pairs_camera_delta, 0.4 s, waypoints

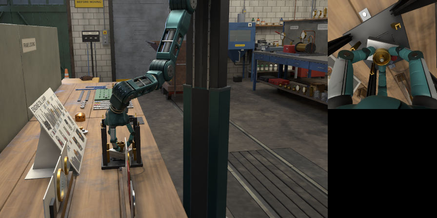R -175 146 1324, 9 95 30, 69 16 -71, 35, tips 0 -27 151, 21 12 151, -22 13 151. Base. Camera 517, -1 -97 -23

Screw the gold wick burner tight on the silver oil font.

position x=-1 y=-1 z=+1 rotation rx=+0.5 ry=+36.0 rz=+8.3 grip=-15 thumb thumb_x=+0 thumb_y=+6 thumb_z=-2 index index_x=-8 index_y=-5 index_z=-3 middle middle_x=+8 middle_y=-5 middle_z=-3 | base forward=+0 left=+0 turn_left=+0.0
